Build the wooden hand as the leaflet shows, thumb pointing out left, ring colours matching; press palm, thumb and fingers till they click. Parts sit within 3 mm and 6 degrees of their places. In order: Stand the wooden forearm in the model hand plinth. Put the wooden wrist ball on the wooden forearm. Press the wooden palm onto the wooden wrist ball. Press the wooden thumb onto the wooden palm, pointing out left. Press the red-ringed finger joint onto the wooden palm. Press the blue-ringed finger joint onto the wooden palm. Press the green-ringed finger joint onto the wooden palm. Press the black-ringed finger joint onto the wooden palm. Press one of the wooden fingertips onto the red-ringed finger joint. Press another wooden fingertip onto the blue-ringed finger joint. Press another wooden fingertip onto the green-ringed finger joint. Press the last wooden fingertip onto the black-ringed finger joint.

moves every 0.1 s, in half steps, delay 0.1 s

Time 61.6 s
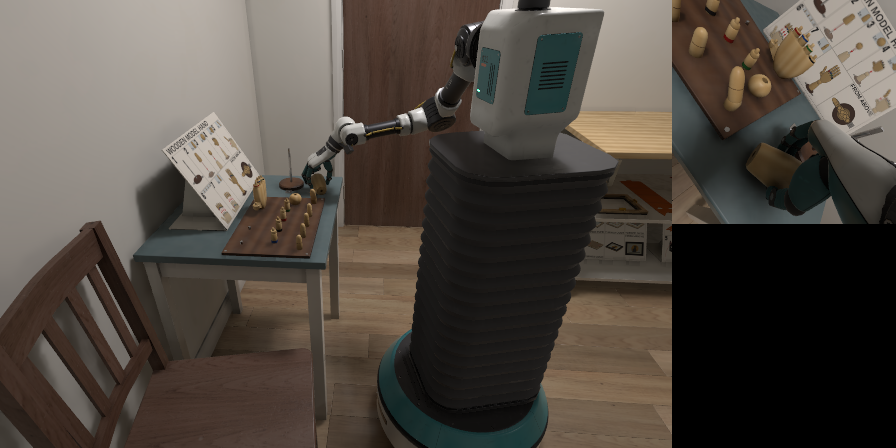C530 R484653594497599514403500475046t515516624i524576625m506578625r490543556l478541551e587589588

hold
Rt501516498i499492499m500492498
R501500497t501512499i499494500m500494499
Rt500510499i499495499m500495499
Rt500508499i500497499m500496499
R502500499t501507499m500497499r500499501
Rt501506500i500498500m500498500r500499502l500500501
Rt501506500r500499503l500499502
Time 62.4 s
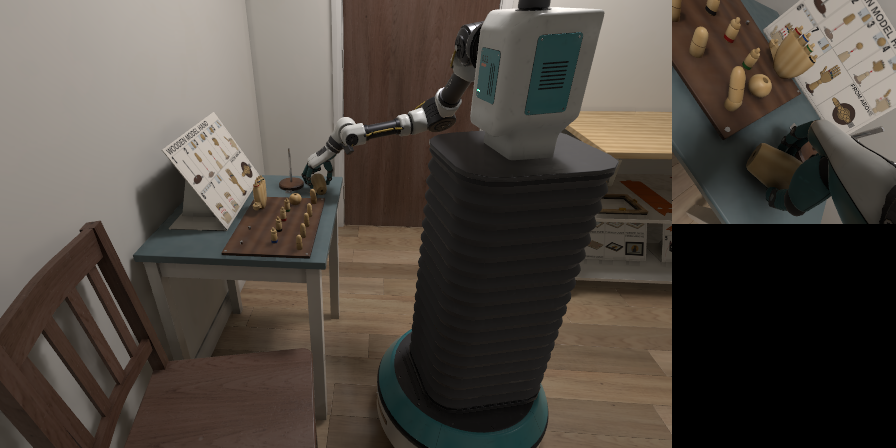C530 R485653594497599514403500475048t515514624i524576625m506578625r490542556l478541551e587589588

Rt500505500l501499503
Ri500498500r500499503
Rl501500502
Rm500498500r500499502
R499498498t500504500l500500501
Rt500502500i500499500m500499500
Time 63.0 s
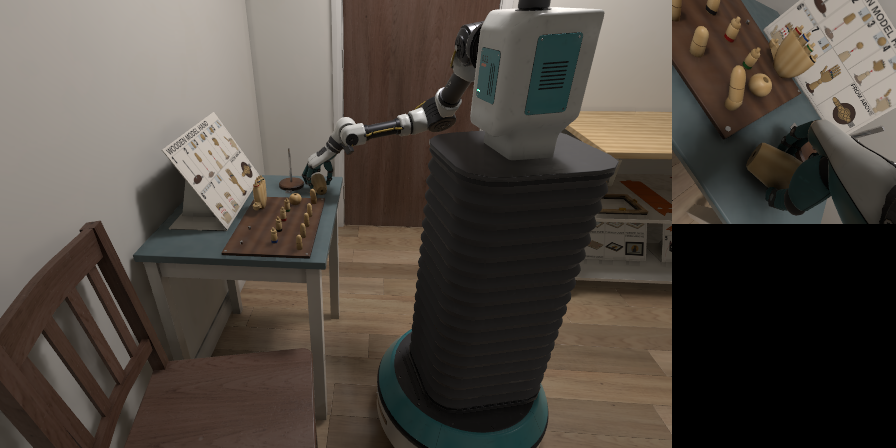C530 R485653594497599514403500475048t515514625i524576625m506579626r490541561l479540555e587589588

Rt500501500i500499500m500499500r500500499l500500499
Rt500498500i500502500m500502500l500500499
R499498498t500496500i500505500m500505500
Rt500491500i500512500m500510500r500500501l500500501
Rt500490500i500512500m500510500r500500502
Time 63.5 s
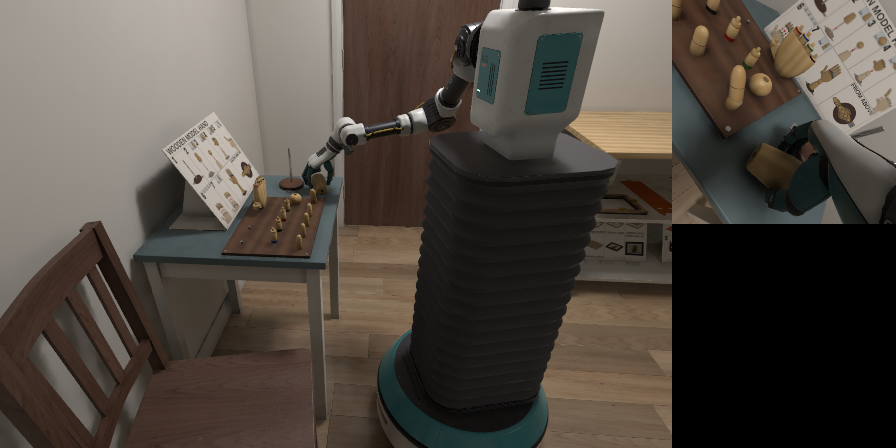C530 R485654594497599514403500475055t515511625i524579625m506582626r490541560l478540554e587589587

Rt500494500r500499504l500500503
Rr500499504
hold
Rr500500502l500500502
R501498497504500501500
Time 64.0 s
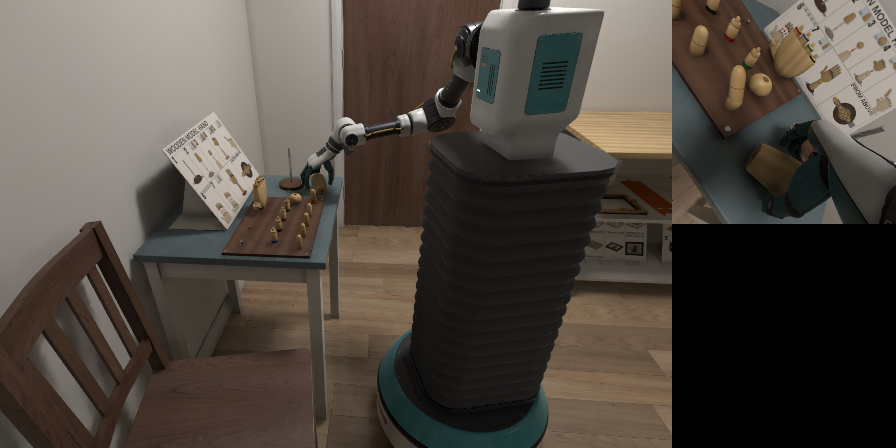C530 R484653594497599514403500475071t515504625i524590625m506590626r490540565l478540558e587589587

R503498495511500503500r500500501
R503500491521500506500l501499501
R503500489528500508500l501499501
R503500489532500509500
R503500489534500508500
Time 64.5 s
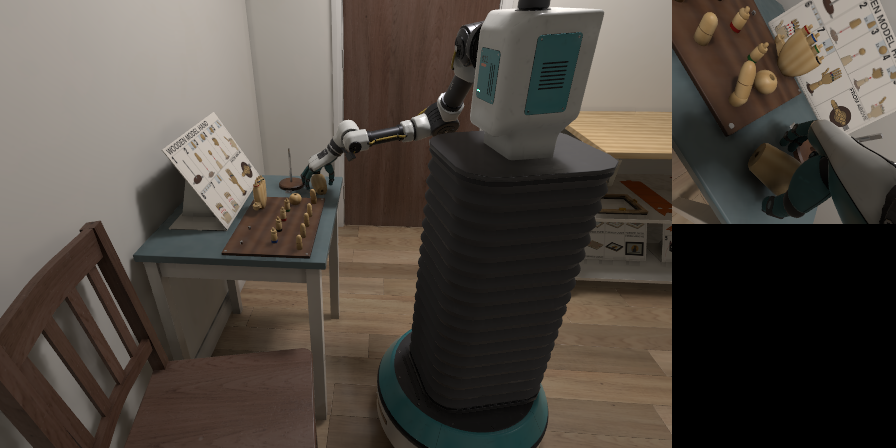C530 R485654593492595530403500475071t515504625i524590625m506590626r490540566l479539559e590595582

R505500488534500508500
R505502488534500508500
R503502489534500508500
R503502489534500508500
R503502489534500508500
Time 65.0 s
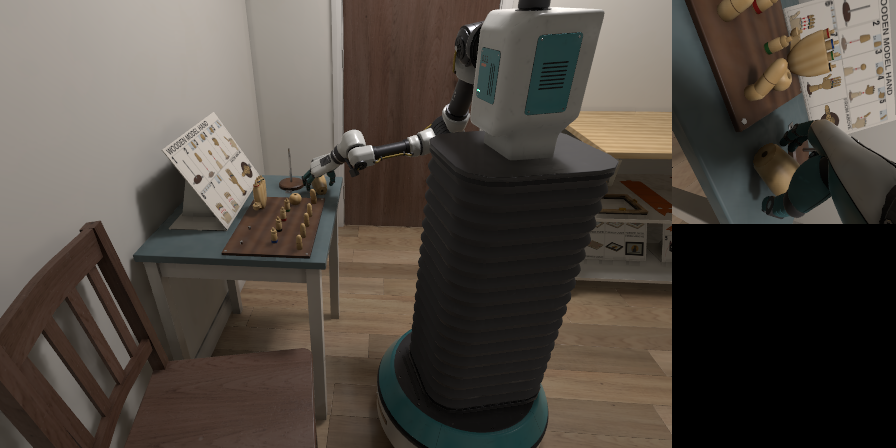C530 R485654592486583554403500475071t515504625i524590625m506590626r490540566l479539559e594602570

R503502489534498508500
R503502491531500507500
R501500491525500507500
R500500494518500505500
hold
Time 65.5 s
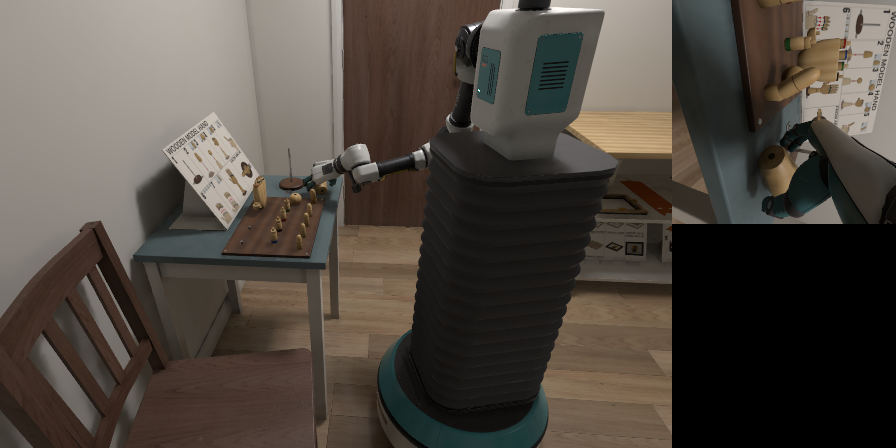C530 R486655591482568571403500475071t515504625i524590625m506590626r490540566l479539559e595607561

hold
hold
R502496499t500503500i500495500m500495500
R502494499
Rt500503500i500495500m500495500
Rt500503500i500495500m500495500
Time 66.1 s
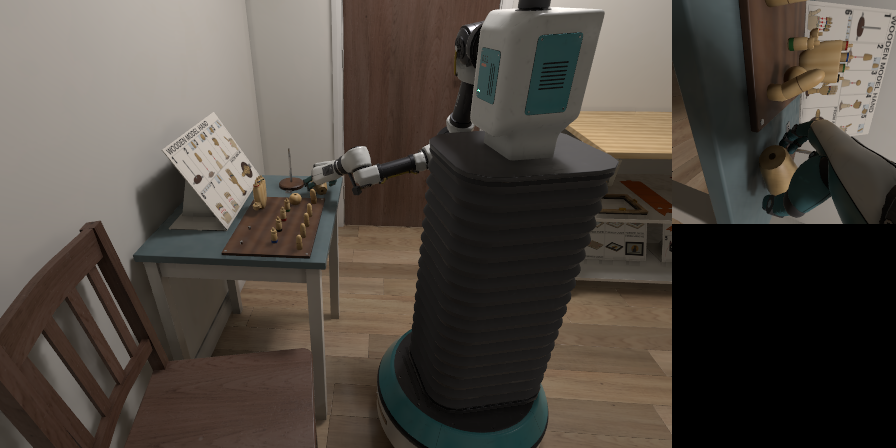C530 R486654591481567572403500475064t515506625i524585625m506585626r490540566l479539559e595607561

Rt500503500i500495500m500495500
Rt500503500i500495500m500495500
Rt500503500i500495500m500494500
Rt500503500i500495500m500494500
Rt500504500i500495500m500494500
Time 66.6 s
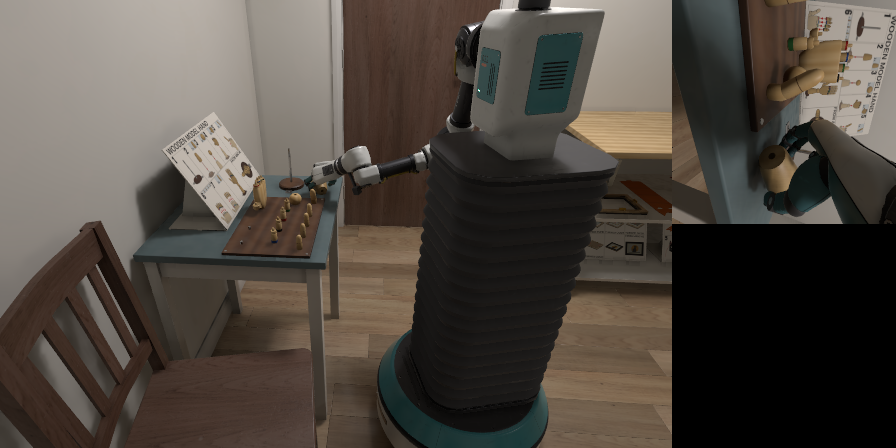C530 R486654591481567572403500475052t515510625i524578625m506577626r490540566l479539559e595607561

Rt500504500i500495500m500494500
Rt500504500i500495500m500494500
Rt500500499i500495500m500499500
Ri500494500m500500499
Rt500506499i499498499m500496498
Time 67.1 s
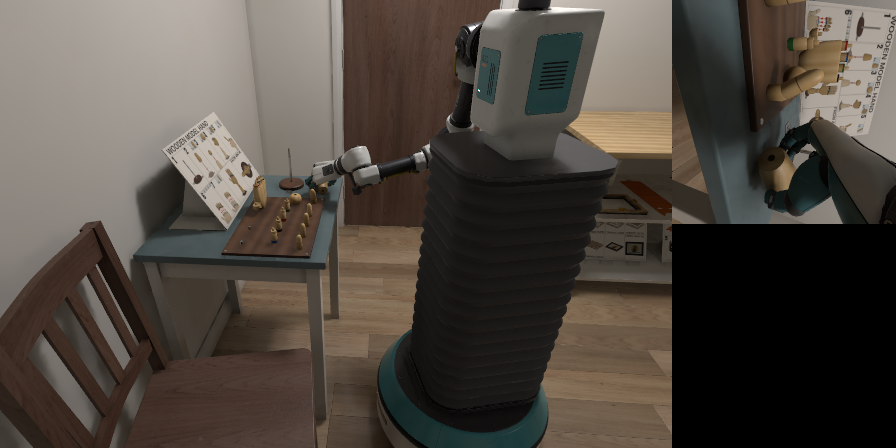C530 R486654591481567572403500475047t515511624i524572626m506574626r490540566l479539559e595607561

Rt501515499i499496499m500492498r500501498l500500498
Rt502523497i499493498m500489497r500500497
R501496497501498502500t502523497i499491498l501500497
Ri499490498m500488497r500500497
Rt501522497r500500497l501501498
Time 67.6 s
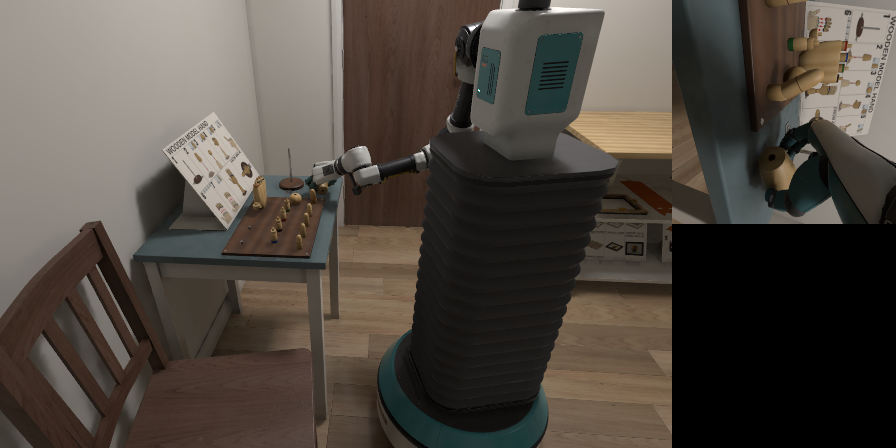C530 R486654591480566572403500474043t515514624i524572625m506572625r490540563l479539557e596607561

Rr500500497l500500498
R499484498r500500497l500500498
R499462498m499488496l500500498
R499438498r500501497l500501498
R501424497
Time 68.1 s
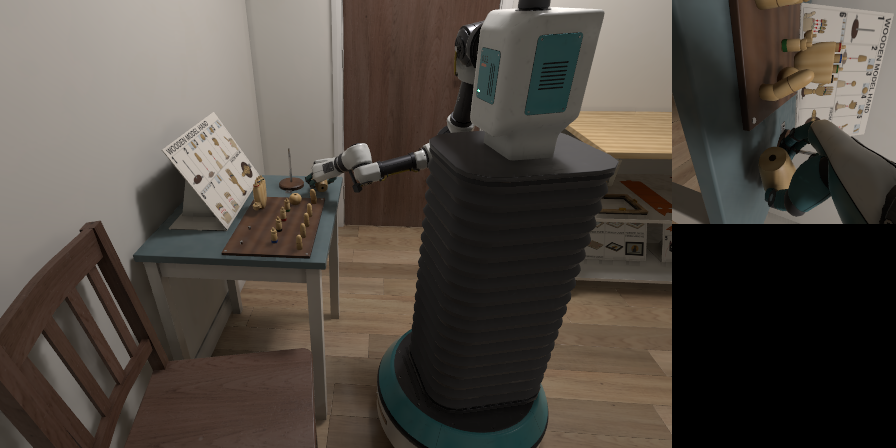C530 R486649591480567572403499474043t515513624i524571625m506572626r491540559l479540553e597606563

R499420498497502499500
R497414499496504499500r499501499l500501498
R494418502489506499500
R489424505482510497500
R483434507476512497500r500501499l500501499
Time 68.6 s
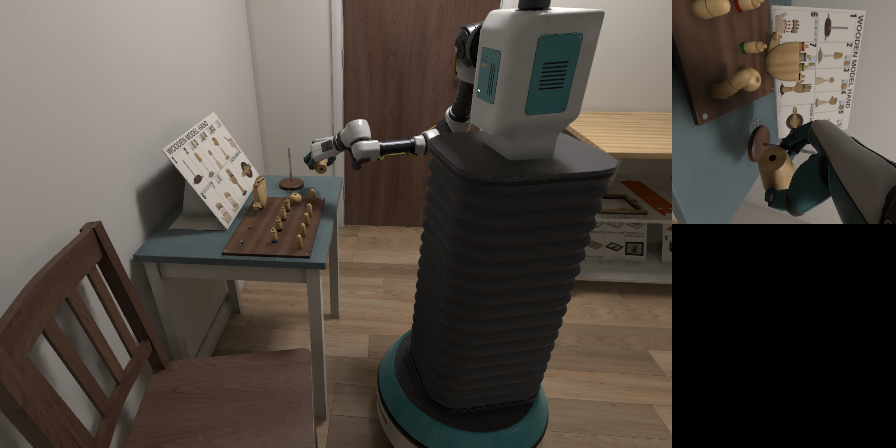C530 R485631591483571568403499477043t516513624i524571625m506572626r490541557l478541551e595601573

R481446506472516496500
R483462505472516496500
R481470508470516497500
R482474510470516497500
R482476510468516497500
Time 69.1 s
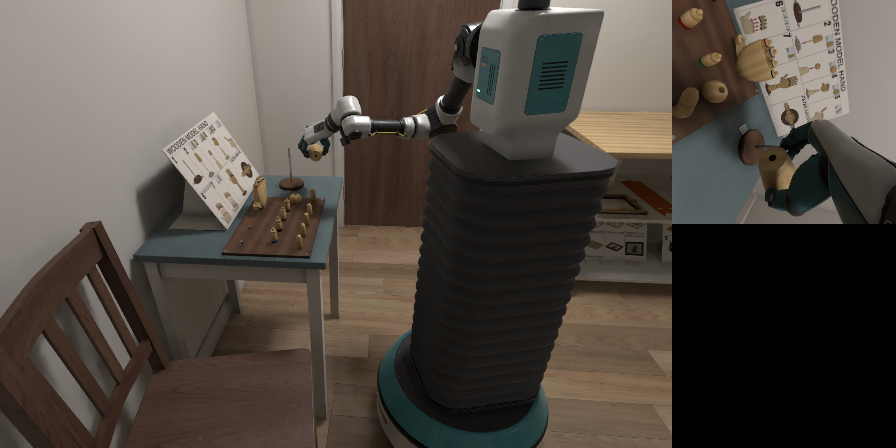C530 R481622593493586550400498490043t515513624i524571625m506572626r490542556l478542551e586593583

R481478508468516499500
R482478510468516499500
R482478510468516499500
R482478510469516501500
R484480509468516504500
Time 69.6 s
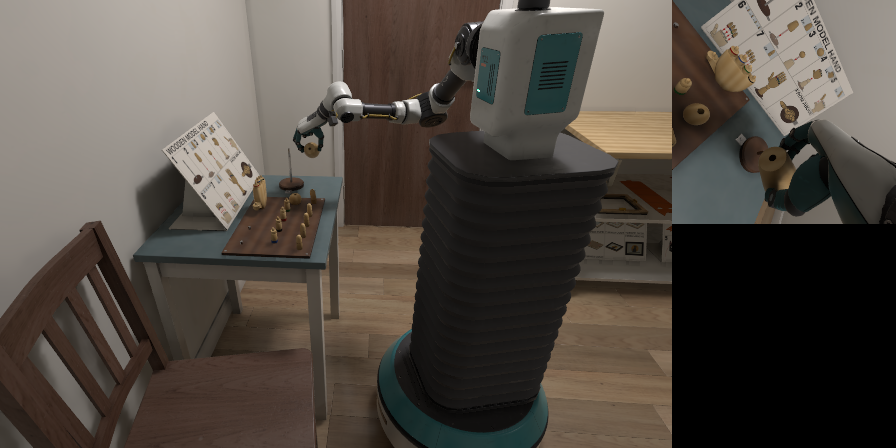C530 R477619594499596527400498504043t515513624i524571625m506572626r490542556l478542551e580584591

R484480509468516504500
R485480511468516504500
R484480509468516506500
R484480509468516506500
R484482509468516506500t500522496r500501500
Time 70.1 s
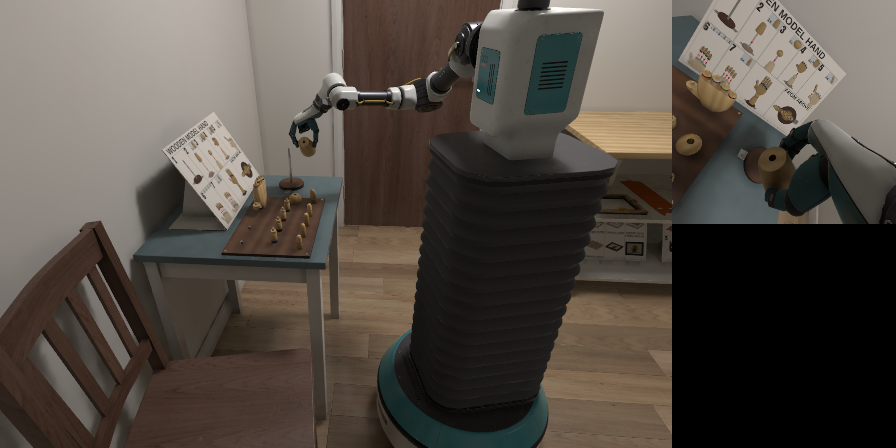C530 R473615596497600500402497518043t515513625i524571625m506572626r490542556l478542551e579574599

R485480511469516508500
R486480510469518509500
R486482510469518509500
R486482509469516509500
R486482509470516511500
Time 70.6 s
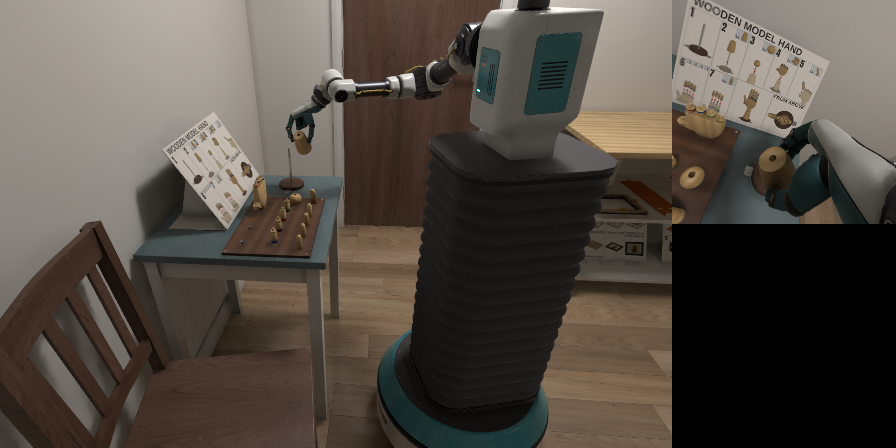C530 R468612598489596476405498532043t515513624i524571625m506572626r490543556l478542551e578566603

R486482510471516513500
R488482510471516513500
R488484508471516513500
R488482508473516513500
R488484508473516515500
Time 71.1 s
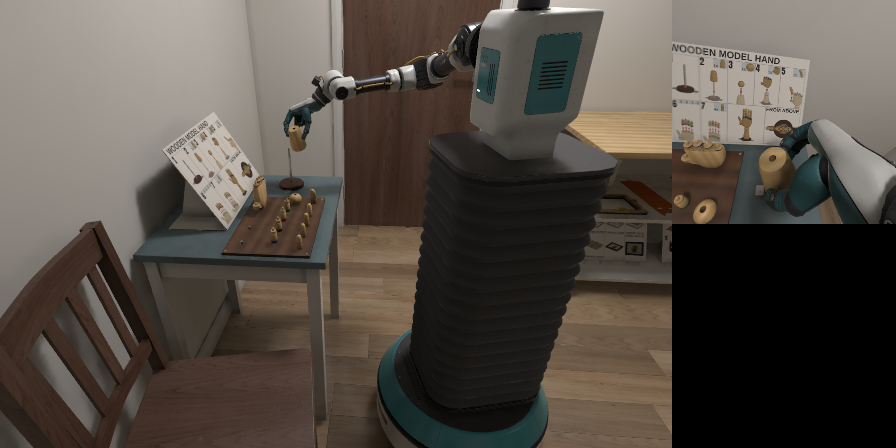C530 R464608600475586456411498545043t515513624i524571625m506572626r490543556l478542551e580560606

R488484510473516515500
R488488510473516515500
R487490512473516515500
R484492517474516517500
R483496526477514513500
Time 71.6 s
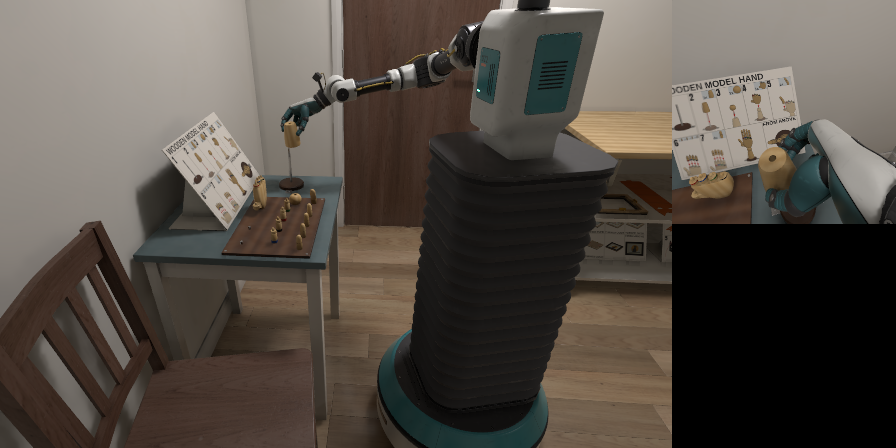C530 R460605603459571442417498556043t514513624i524571625m506572626r490543556l478542551e580559606

R484504536484510509500
R487506531491506505500
R495502516
hold
hold
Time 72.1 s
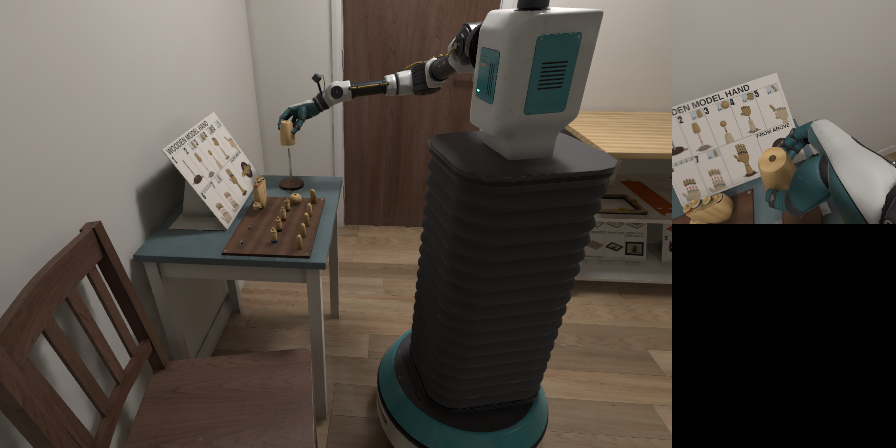C530 R457607608453564439420500560043t514513624i524571625m506572626r490543556l478542551e578564604

R503496497
hold
R501498497
R503506497503500503500
R504518499506500505500
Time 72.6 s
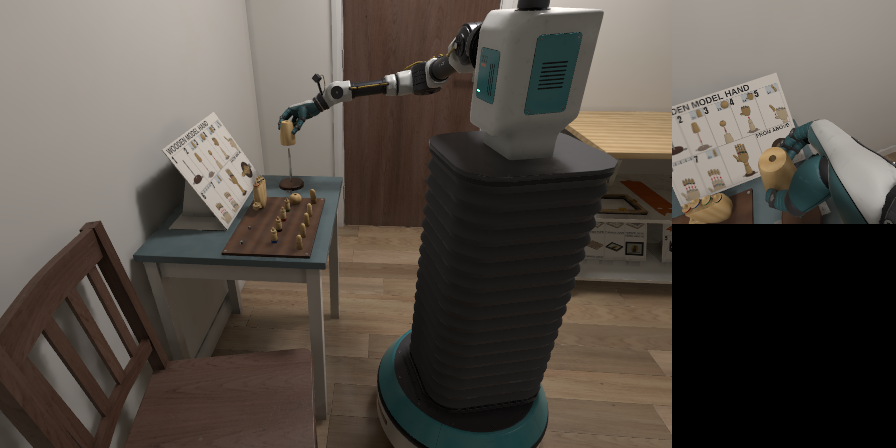C530 R457607608453564439420499560043t514513624i524571625m506572626r490543556l478542551e578564604

R506524498
R503522497
R501518496
R501516496
R501510496t502522496m500487495
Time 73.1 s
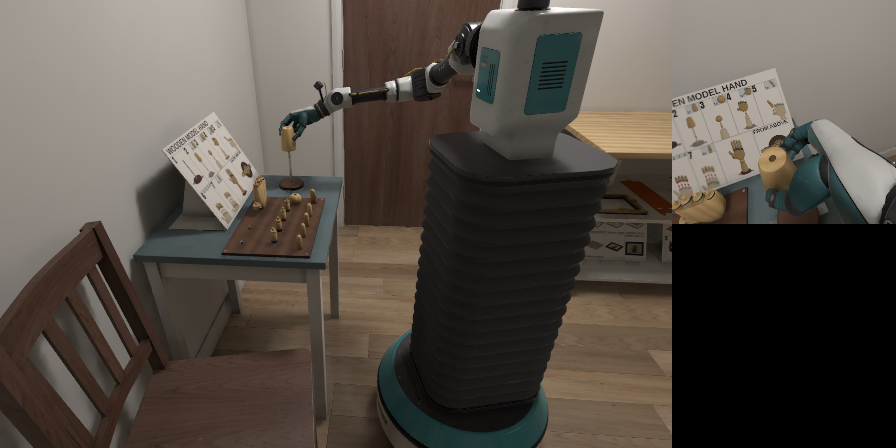C530 R457613609452565441420497560043t514513624i524571625m506572626r490543556l478542551e578569601

R503502497
hold
hold
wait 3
R503494497
hold
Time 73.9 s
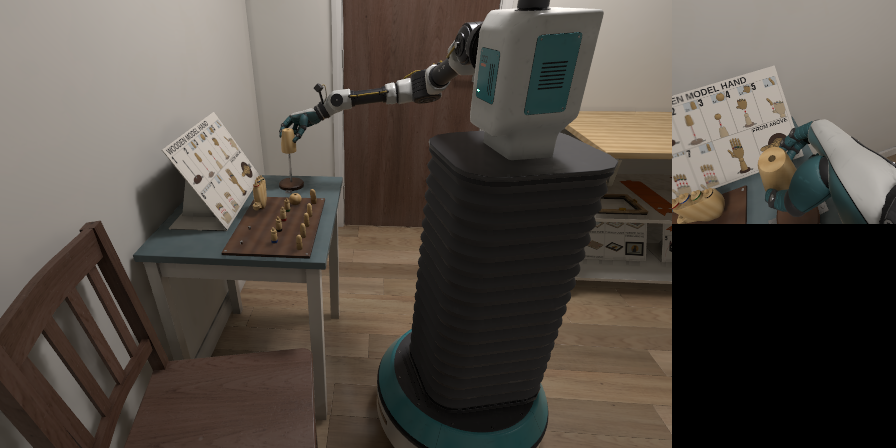C530 R458614609452565441420497560043t515513624i524571625m506571625r490543556l478542551e578569601

R503494495
R503494495
hold
hold
R501516497
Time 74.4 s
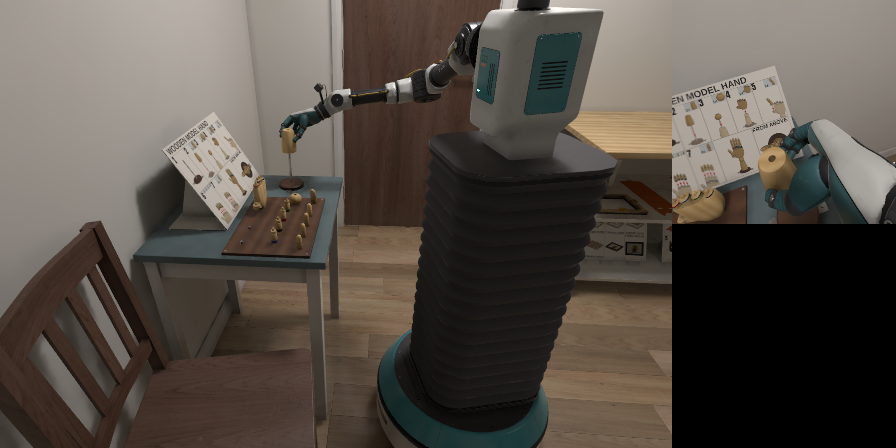C530 R458614609452565441420497560043t515513624i524571625m506572625r490543556l478542551e578569601

R501542497
R503568497
R501578497
R503586497
R503586497
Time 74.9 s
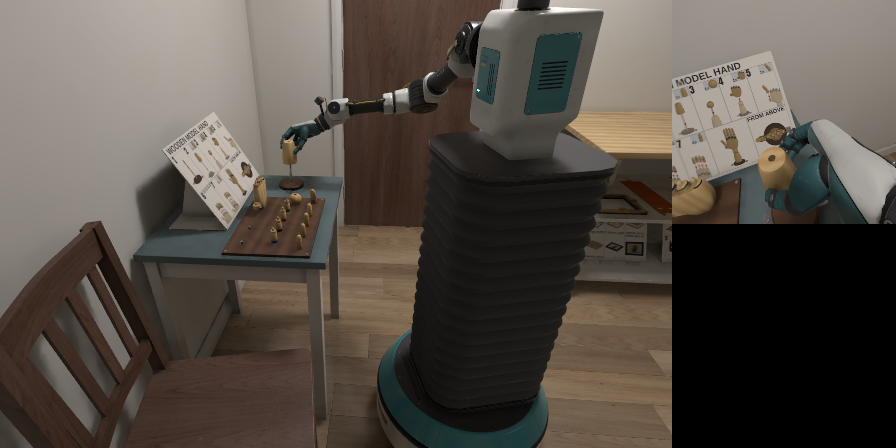C530 R457629609452564440420497560043t515513624i524571625m506572625r490543556l478542551e574579594

R503578497
R503564497
R503546497
R503530497
R503512497
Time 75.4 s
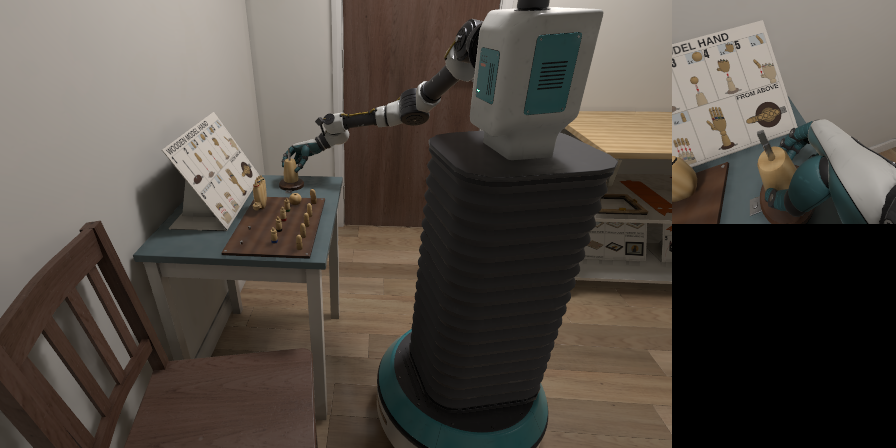C530 R457644609452565440420497560043t515513624i524571625m506572625r490543556l478542551e566583587

R503502497
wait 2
Rt501517498i499493499m499490497
Rt500506500i500498500m500497499
Rt500499500i500501500m500501500
Rt500497500i500503500m500503500
Rt500495500i500505500m500505500
Rt499484499i500521499m500520499r500498503l500498503
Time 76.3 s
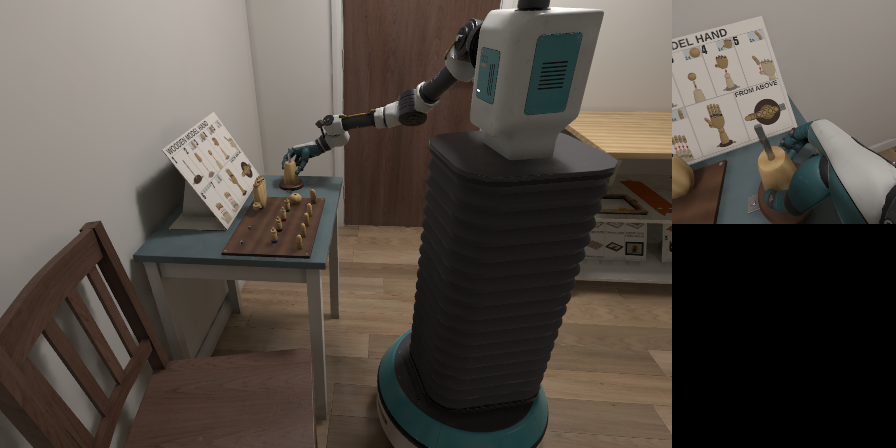C530 R458645609452565441420497560048t516511624i524574626m506575625r490543556l478542551e565584586

Rt499488500i500518500m500518500r500497504
Rt500495500m500512500r500498506l501498506
Ri499502500l501499503
Rt500503500r500500503
Rr500500502l500500502
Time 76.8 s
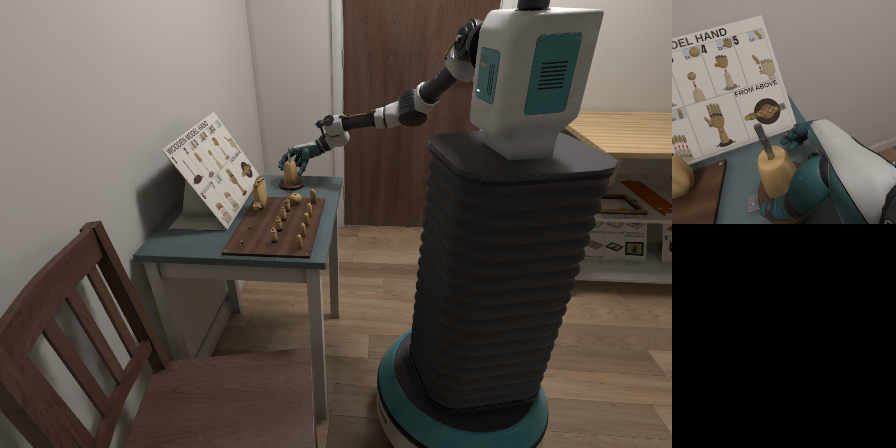C530 R458645608452565441420497560076t515501624i524592626m506592625r490540562l479540556e565584586

Rr500500502
R503490497r500500502
R503468497r500500502l500500502
R503442497r500500502
R503414497
R503398497
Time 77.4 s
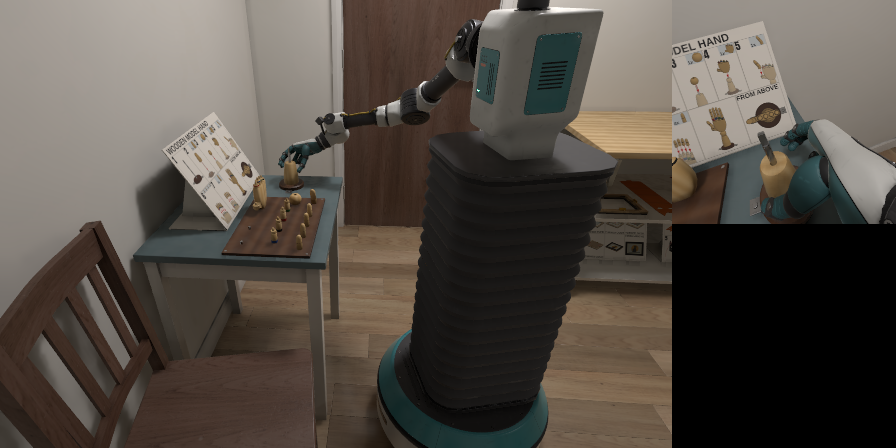C530 R458639609452565441420497560075t515502624i523591626m506592625r490540566l478539559e571582591

R504390492500498500500
R505396482500494500500
R512424450502482499500
R519458421503470497500
R524496402505462494500
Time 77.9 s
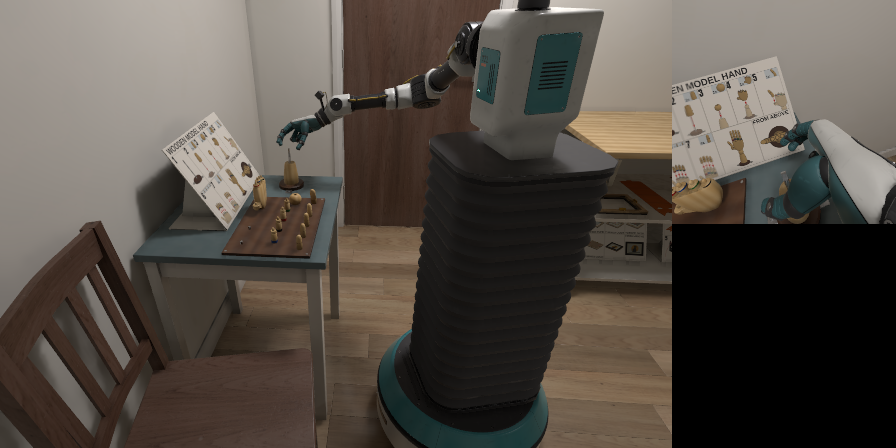C530 R459618603457566438416496555075t515502624i523591626m506592625r490540566l478540559e579571601

R522522401505460494500
R517548405505460496500
R511564413505462496500
R509578422505466496500
R507584429505468494500
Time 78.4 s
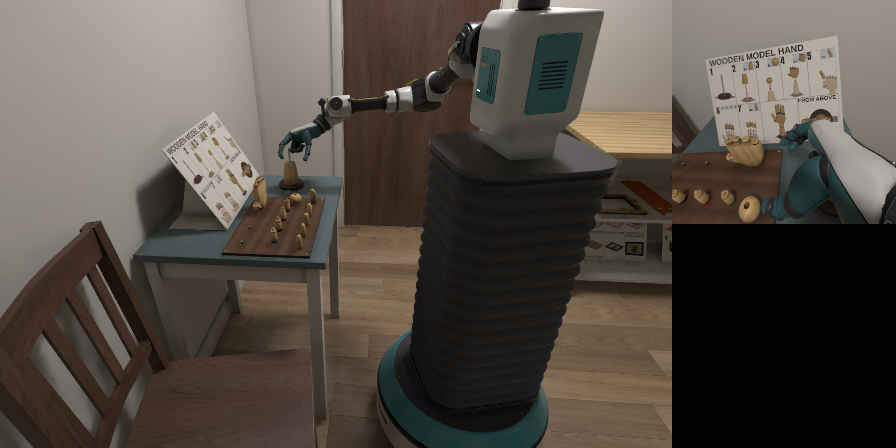C530 R464627582480570431403498526075t515502624i523591626m506592625r490540566l478540559e575581593

R505574442503474497500
R503554455503480497500
R501528477
R501510491502496499500
hold
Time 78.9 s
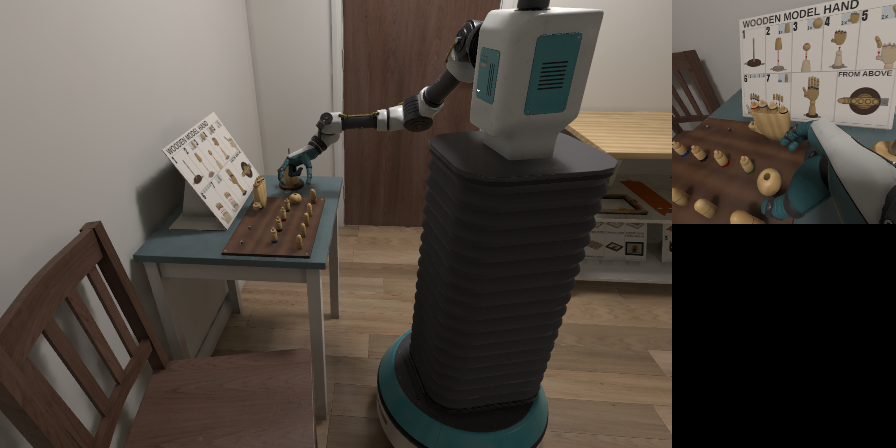C530 R465641571493572431400500510075t515502624i523591626m506592625r490540566l478540559e569588583

hold
hold
R501508489t500505500i500496500m500495500
R500524481
R500538473t500505500i500496500m500495500
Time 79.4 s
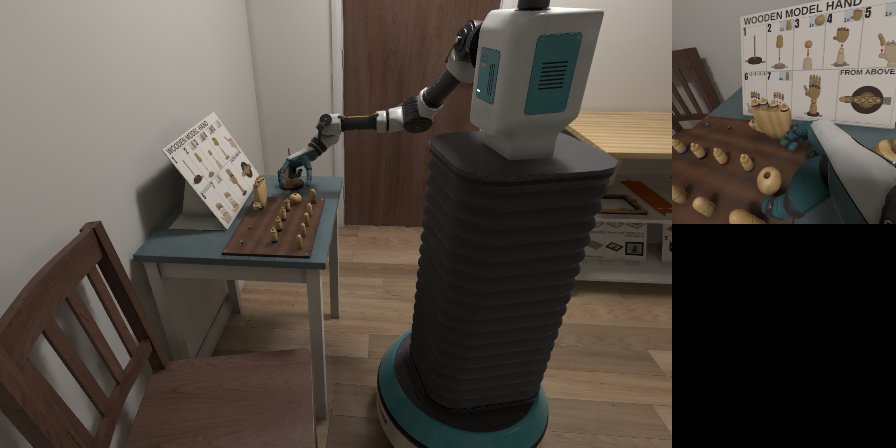C530 R465644570493572431400500509068t515505624i523588626m506588625r490540566l478540559e568589582

R499542471t500505500i500496500m500495500
R500538473t500504500i500496500m500495500
R501532477t500504500i500496500m500495500
R500518485t500504500i500496500m500495500
Rt500504500i500496500m500495500
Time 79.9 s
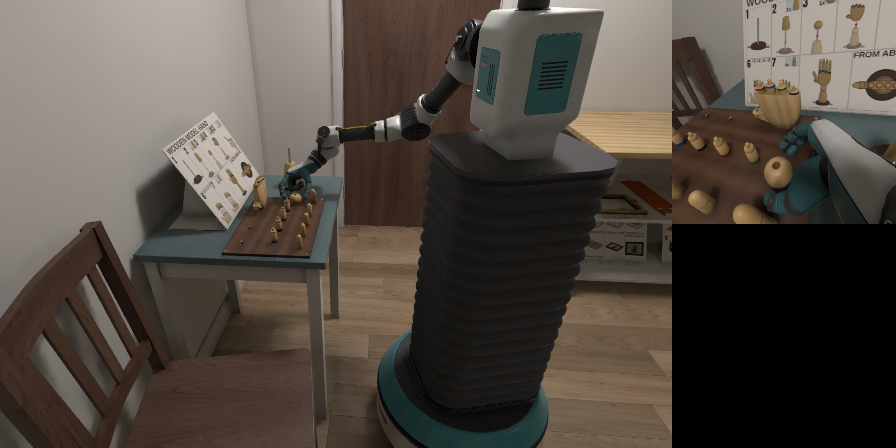C530 R465653564493572431400500510056t515511624i523583626m506581625r490540566l478540559e566593576

Rt500504500i500495500m500495500
Rt500504500i500495500m500495500
Rt500504500i500495500m500495500
Rt500504500i500495500m500495500
Rt500504500i500495500m500495500
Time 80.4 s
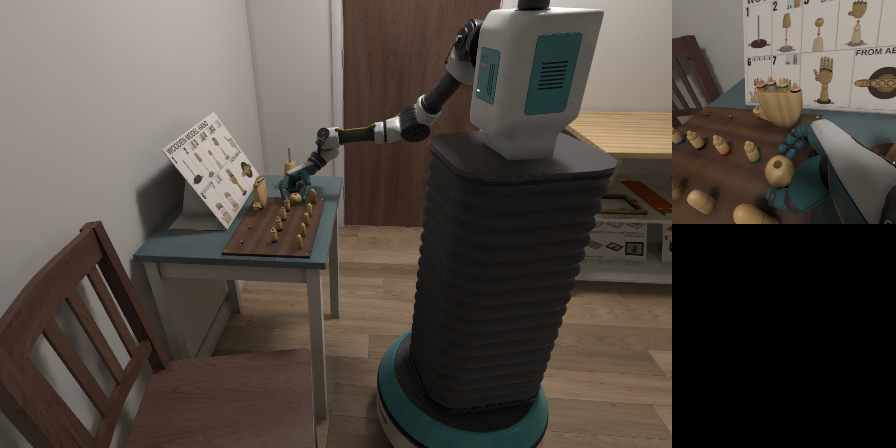C530 R465653564493572431400500510043t515517624i523576626m506573625r490540566l478540559e566593575

Rt500504500i500495500m500495500
Rt500504500i500494500m500495500
Rt500499500i500494500m500499500
Rt500499500i500494500
Rt500505499i500498499m500497499
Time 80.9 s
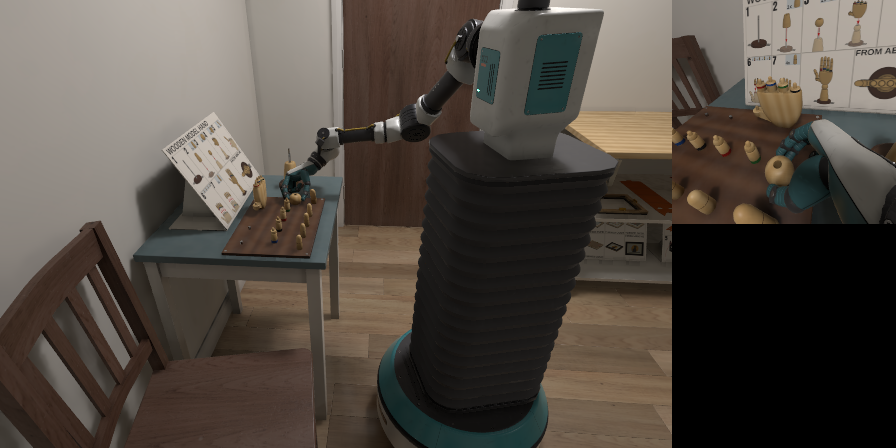C530 R465653564493572431400500510037t515517625i524568626m506570626r490540566l478540559e566593575

Rt501514498i500497499m500494498r500500498l501500499
Rt501518497i499496499m500493498r500500497l501500497
Rt501515498i499495499
Rt501514497i499493498m500492497r500500497
Rr500500497l500500498
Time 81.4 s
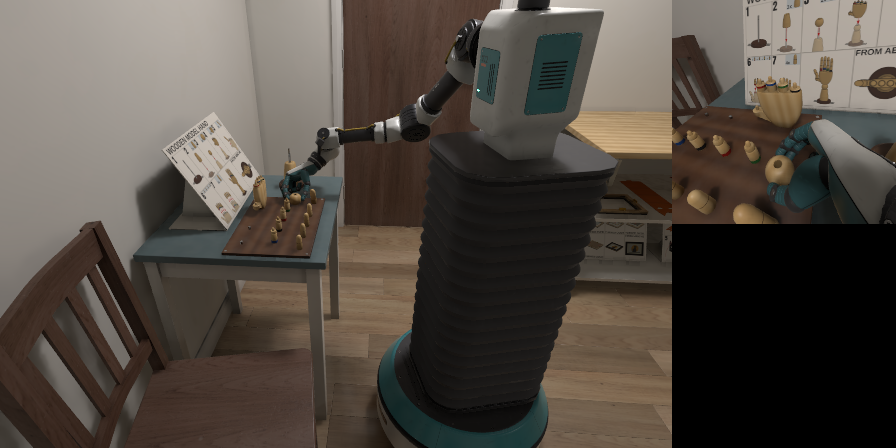C530 R465653564493572431400500510034t516520624i524569626m506569625r490540563l479540556e566593575

R502484499t501515497l500500498
R502462499t501516497r500500497l501501498
R501434502m499492498r500500497l501501498
R500412506502504499500t501517497l500501498
R498400515500508500500i499493499r500501497l500500498
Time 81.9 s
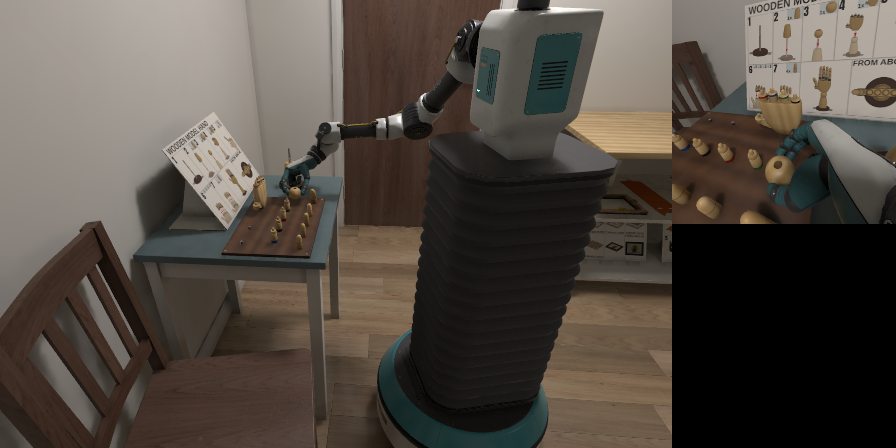C530 R465643565493572431401500510034t516520624i524568625m506569625r490540559l479541553e570591580

R496396526500514500500t501518496i499492498m500491497l500500498
R493396538500518500500t501520496i499491498m500489497l500501498
R491400545500518500500r499501499
R490412555500520500500
R490426570500520500500r499502499
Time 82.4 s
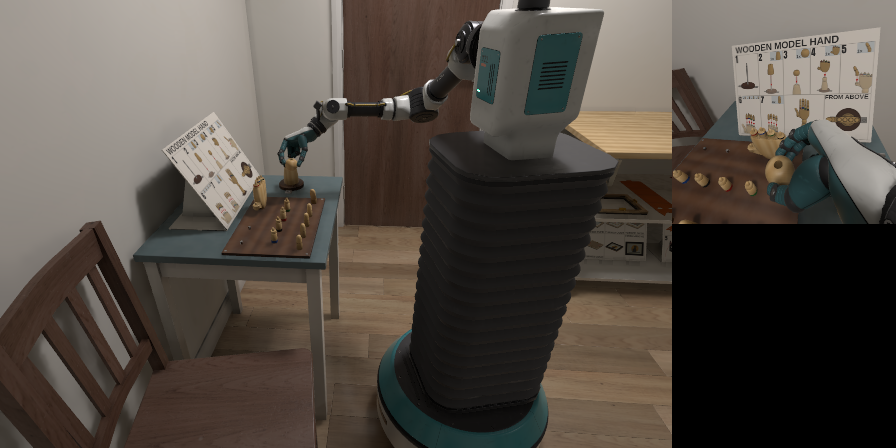C530 R462621575484572433403500524033t515520625i524568625m506569626r490542556l478542551e575580593

R489446585500522500500
R489464593500520500500
R488480598500520500500
R490490597501520502500
R492498588500518500500
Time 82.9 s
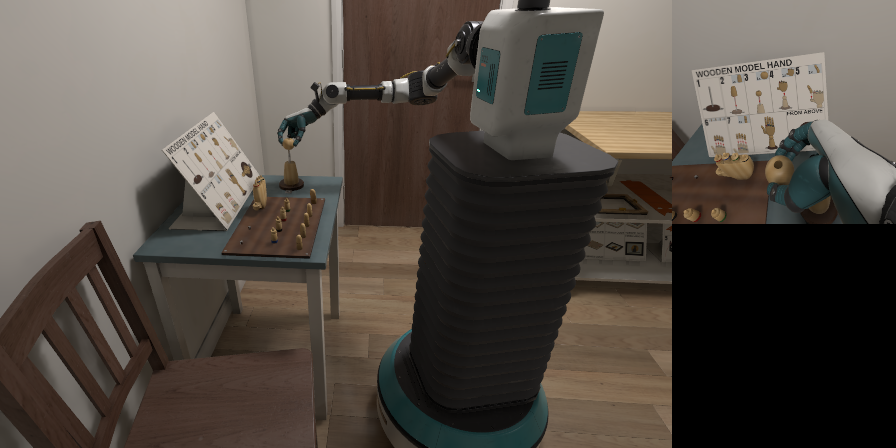C530 R459613597472572437408500540033t515520625i524568625m506569626r490543556l478542551e574570600

R495500571502514499500
R495498545
R500498521
R501498504500502500500
hold
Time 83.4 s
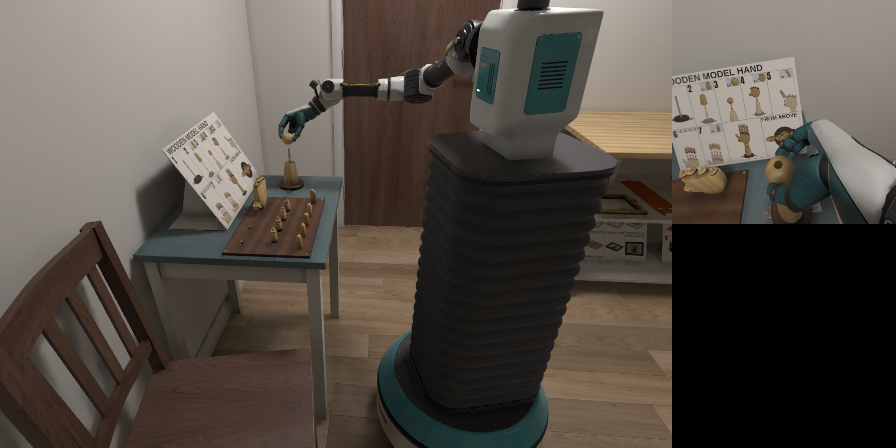C530 R458614608469573439411500546033t515520625i524568625m506569626r490543556l478542551e571569599

hold
R501506497502500499500
R501516496
R501522496502500499500
R501522496
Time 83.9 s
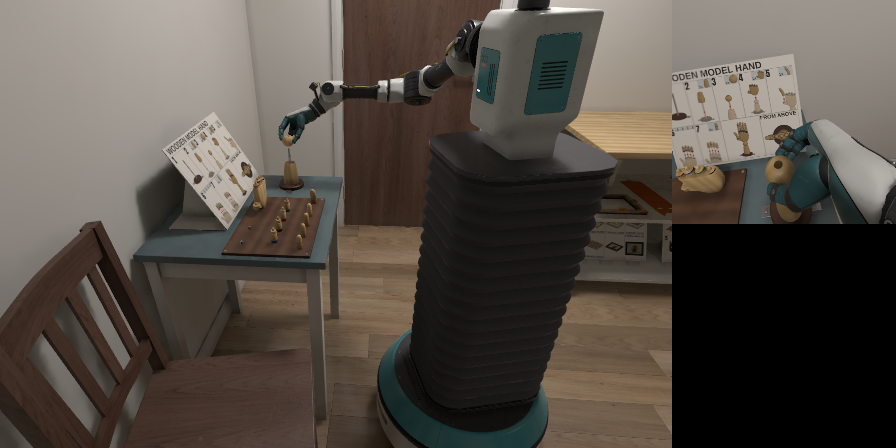C530 R457617608469573439411500546033t515520625i524568625m506569626r490543556l478542551e570571598

R503518497
R503516497
R503510497
hold
hold
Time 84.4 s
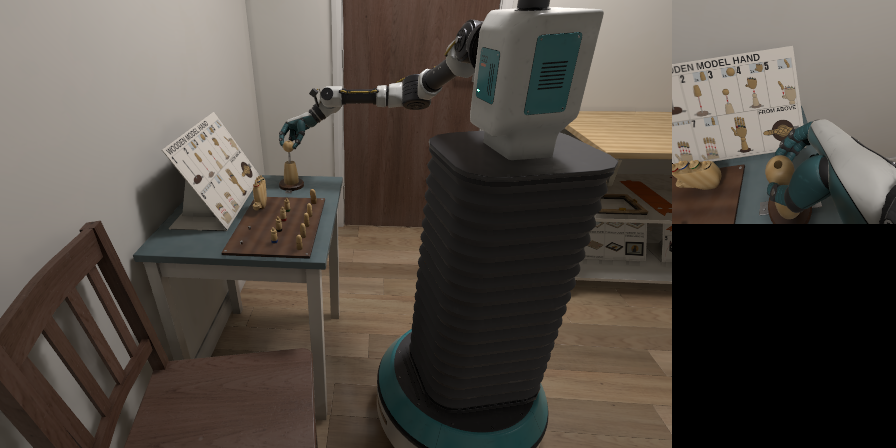C530 R457621608469573439411500546033t515520625i524568625m506569626r490543556l478542551e569573596

hold
R501514497
R501532497
R501544497
R501542497
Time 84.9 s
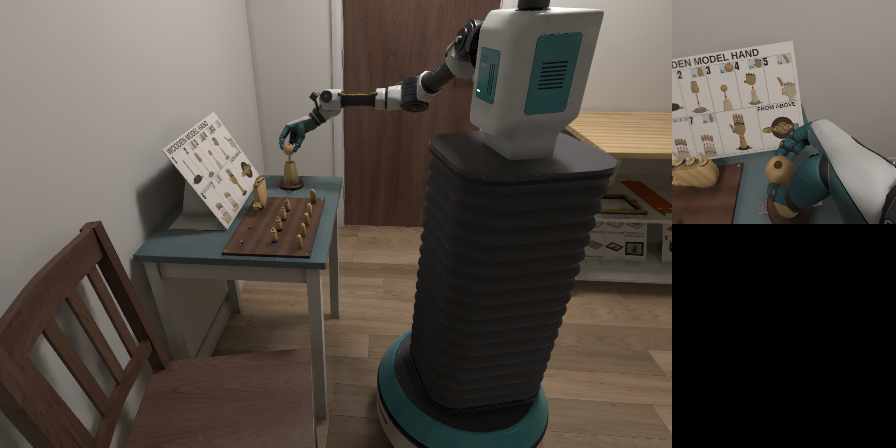C530 R457626608469573439411500546033t515520625i524568625m506569626r490543556l478542551e567576594

R501534497
R503524497
hold
R503502497
hold
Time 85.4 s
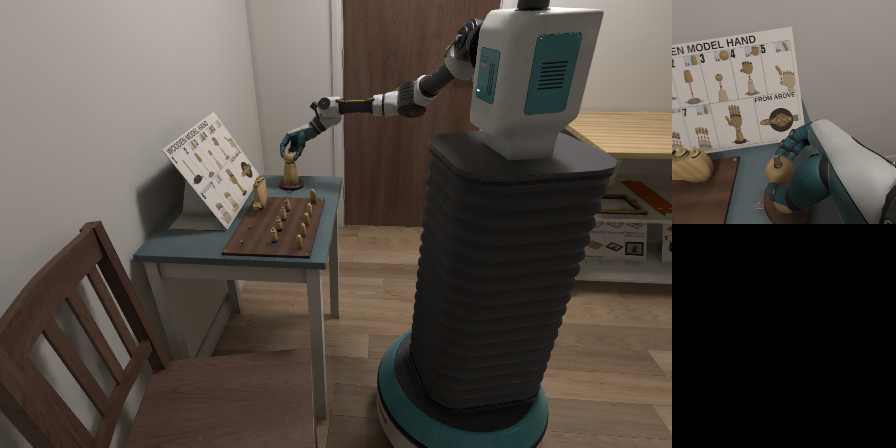C530 R457632608469573439411500546033t516520625i524568625m506569626r490543556l478542551e565578591

hold
Rt500515497i499493499m500492497
Rt500505499i500498499m500497499
Rt500499500i500501500m500501500
Rt500497500i500503500m500503500
Rt500495500i500505500m500505500
Rt499485499i500518499m500518499r500498504l500499504
R501494497t499489500i500516500m500515500r500499504l500499503
Rt500493500i499510500m500510499r500498507l501498506
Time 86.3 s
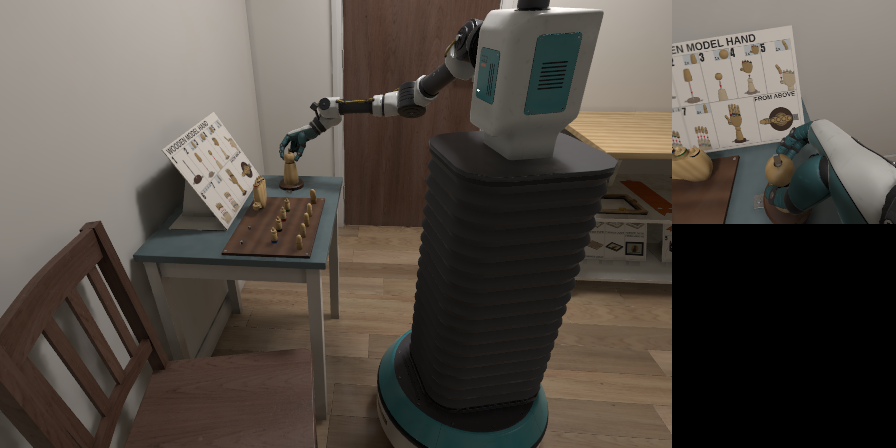C530 R458632608469573439411500546055t515510624i524580625m506581626r490542558l478541552e565578591

Rt500499500l500499503
Rt500501500m500499500r500500504l500500503
Rr500500502l500500502
Rt500501500r500500502
R501490497
R501466497r500500502l501500501
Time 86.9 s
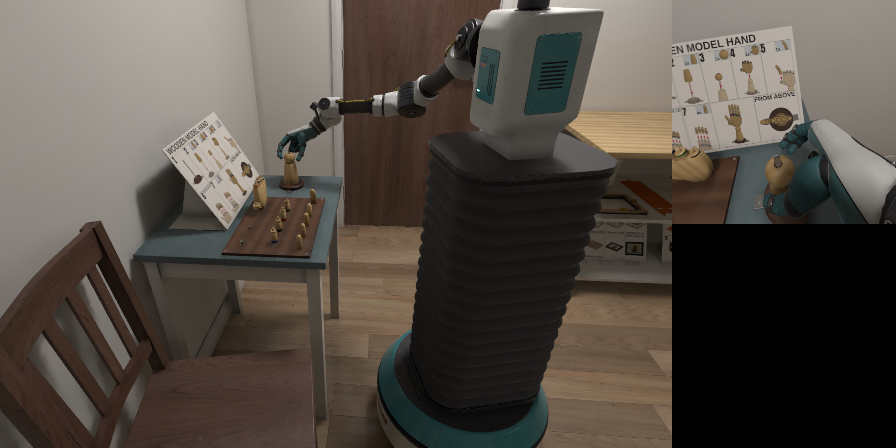C530 R457632608469573439411500546063t515508624i523586625m506586626r490541565l478540558e565578591

R501440496
R493420483502496499500
R479420465506492498500l500499501
R456444438510484497500
R438474415511478496500
